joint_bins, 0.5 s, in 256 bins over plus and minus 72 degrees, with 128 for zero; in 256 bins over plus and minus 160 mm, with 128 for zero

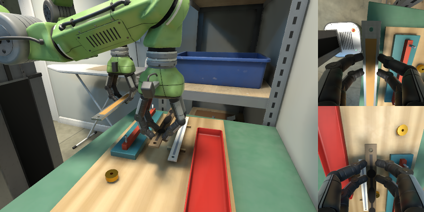R joints -3 0 52 55 129 136 -44, 534 -174 95, -1 0 -100, -100 8 1, 14, tips 18 -14 144, 18 16 145, -18 16 145, -18 -15 145. L joints -29 -30 53 90 119 149 -36, 355 46 91, 0 0 -100, 100 -7 0, 24, tips 18 19 145, 18 -21 146, -18 -21 146, -18 20 145. Torso joints 805. Base. Camera 598 -518 297, -18 91 -37, 98 19 -1

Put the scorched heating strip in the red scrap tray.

139 171 97 102 143 104 132 1 128 128 128 128 128 128 128 128 128 128 128 128 128 128 128 128 128 128 128 20 128 128 128 128 128 128 128 128 128 128 128 128 128 128 128 128
